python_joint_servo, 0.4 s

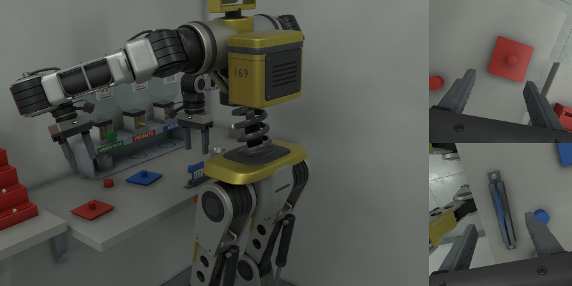R joints 57 23 -91 125 57 -96 5, 251 -35 119, 0 -1 -100, 99 10 0, 64. L joints 62 60 -76 98 91 -94 -128, 368 296 148, -33 -9 -94, -26 96 0, 64. Torso joints 461. Base. Camera -812 870 610, 70 -64 -32, -69 -73 -4
right.servo_j([1.002, 0.401, -1.597, 2.175, 0.997, -1.668, 0.081])
right.gripper.move(0.064)
left.servo_j([1.089, 1.052, -1.333, 1.709, 1.587, -1.632, -2.241])
left.gripper.move(0.064)
torso.move(0.461)
base.move(0.000, 0.000, 0.000)

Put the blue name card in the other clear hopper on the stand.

right.servo_j([1.002, 0.402, -1.596, 2.175, 0.997, -1.667, 0.082])
left.servo_j([0.974, 1.071, -1.379, 1.677, 1.501, -1.519, -2.387])
